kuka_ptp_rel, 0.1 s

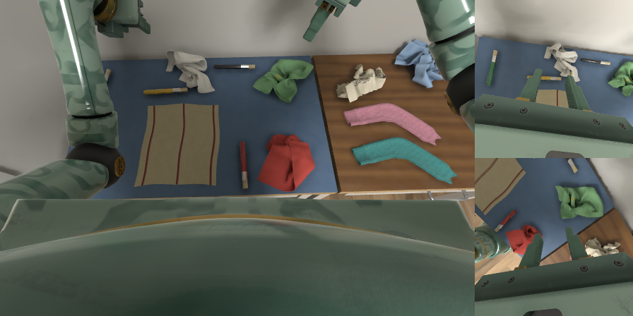R joints 65 26 -42 90 117 -138 34, 531 -161 1077, 9 20 -98, 91 -42 0, 40. L joints 36 4 -2 107 53 -129 47, 569 239 1046, 57 -5 -82, -8 -100 0, 42. Torso joints 394. Base. Head 0 69. Camera 104 0 1405, 36 0 -93, 0 -100 0

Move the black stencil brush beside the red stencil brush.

R: PTP_REL {A1 0.02, A2 0.00, A3 -0.04, A4 0.05, A5 0.02, A6 0.00, A7 0.07}
L: PTP_REL {A1 -0.03, A2 0.01, A3 0.04, A4 0.05, A5 0.04, A6 -0.03, A7 -0.01}
SET_base({forward 0.1, left 0.0, turn_left 0.08})
